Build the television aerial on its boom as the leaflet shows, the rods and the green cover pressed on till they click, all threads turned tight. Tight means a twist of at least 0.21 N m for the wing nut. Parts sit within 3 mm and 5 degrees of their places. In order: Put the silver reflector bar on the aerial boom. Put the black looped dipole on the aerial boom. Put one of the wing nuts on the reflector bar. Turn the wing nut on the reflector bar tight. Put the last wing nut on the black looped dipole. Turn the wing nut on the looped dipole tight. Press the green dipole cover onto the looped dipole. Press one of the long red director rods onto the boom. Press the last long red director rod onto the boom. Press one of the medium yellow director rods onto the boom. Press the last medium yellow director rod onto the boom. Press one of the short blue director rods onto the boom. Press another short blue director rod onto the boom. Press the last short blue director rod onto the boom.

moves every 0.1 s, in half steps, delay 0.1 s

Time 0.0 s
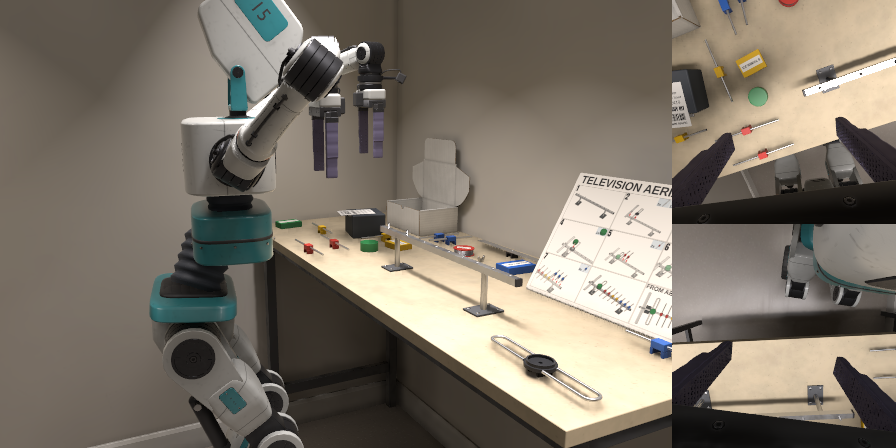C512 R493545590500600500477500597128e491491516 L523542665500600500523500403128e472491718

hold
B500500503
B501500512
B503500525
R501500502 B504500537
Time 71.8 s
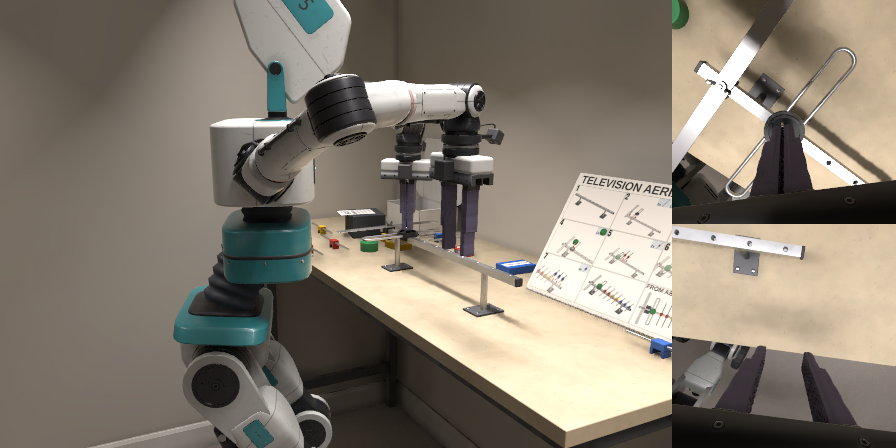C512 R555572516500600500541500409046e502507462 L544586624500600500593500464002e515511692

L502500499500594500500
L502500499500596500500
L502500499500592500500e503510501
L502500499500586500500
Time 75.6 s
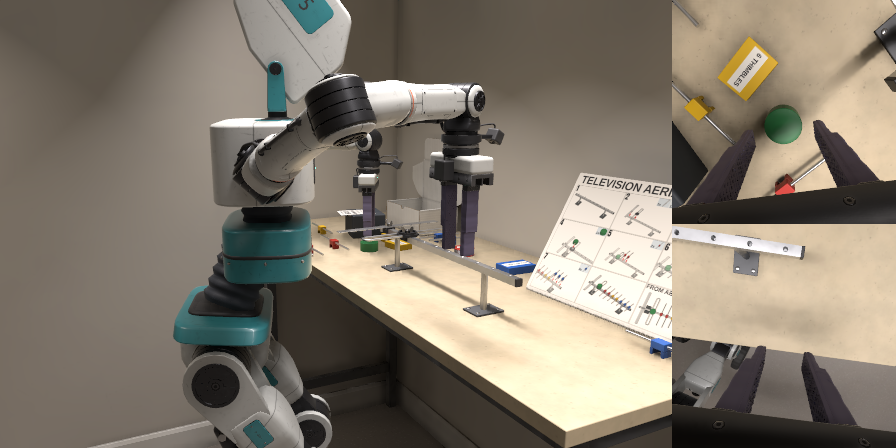C512 R555572516500600500541500409046e502507462 L523601683500600500485500401074e459536723

L500510500502498499500
L500522500502496499500
L500536500
L502544499500498500500
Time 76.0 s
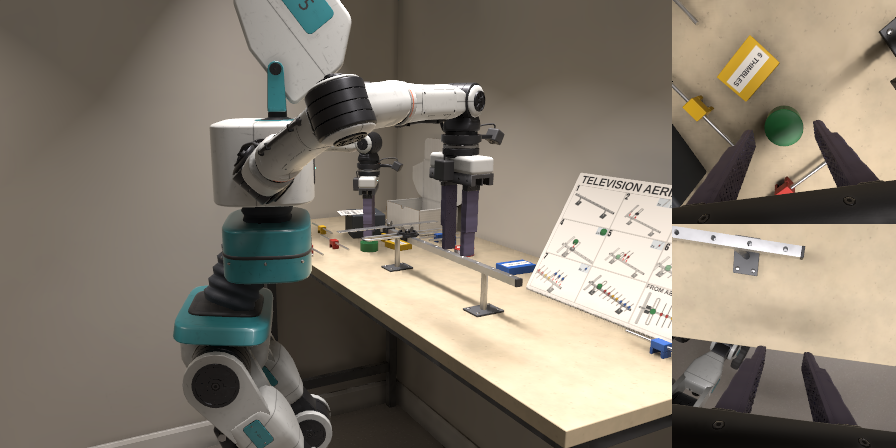C512 R555572516500600500541500409046e502507462 L523603683500600501486501401074e459536723

L500540500
L500530500
L500514500
L500504500
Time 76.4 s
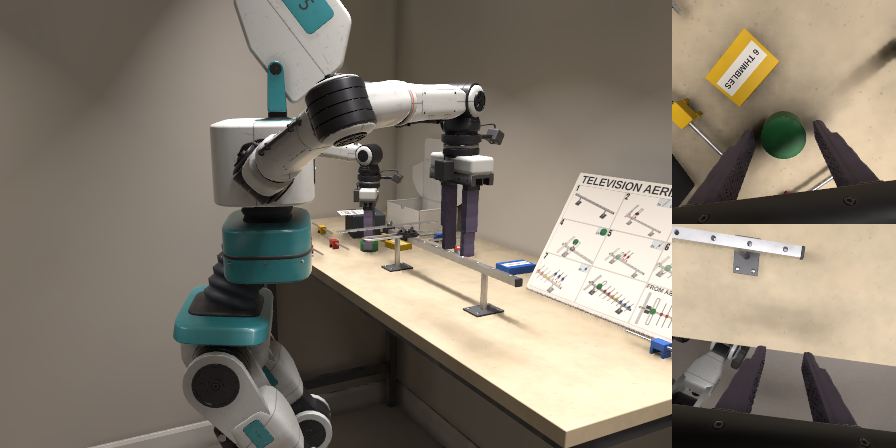C512 R555572516500600500541500409046e502507462 L523612683500600501487501401074e460537723

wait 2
L500500500500500500460
L500500500500500500460
L500500500500500500460
hold
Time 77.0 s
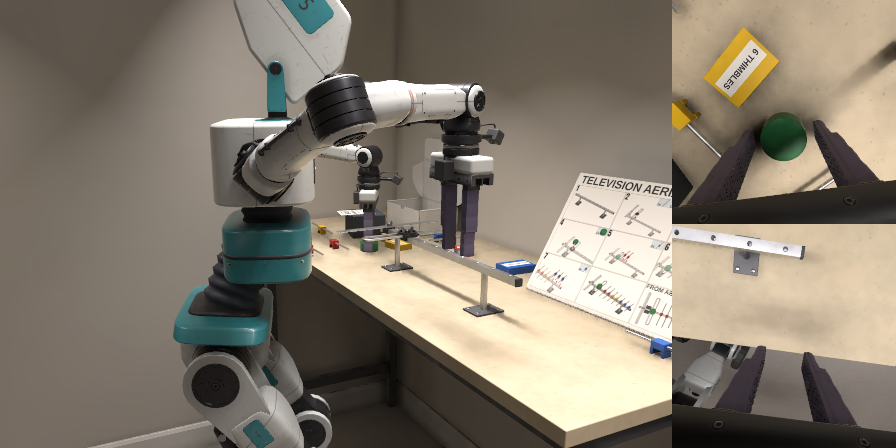C512 R555572516500600500541500409046e502507462 L523612683500600501487501401074e460537723

L500500500500500500460
L500500500500500500490
L500488500500500500490
L499466498500500500490
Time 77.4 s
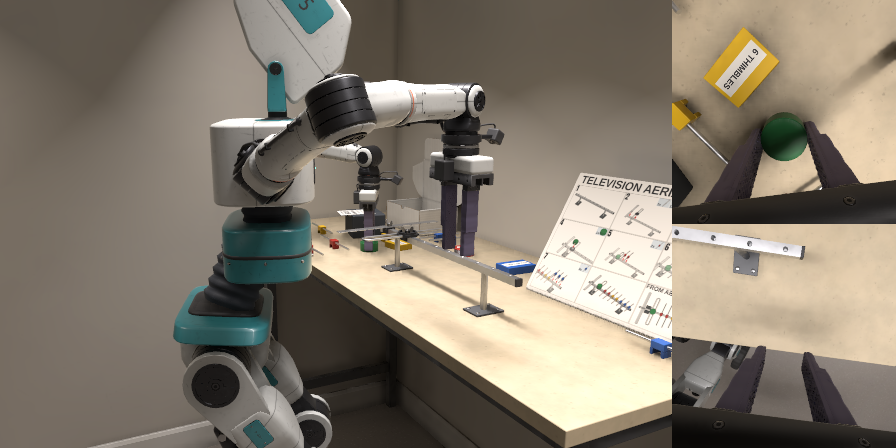C512 R555572516500600500541500409046e502507462 L523612683500600501487501401053e460537723

L503436491500496500500
L508410479500488500500
L515398462498480501500
L520402445498472501500e563466492
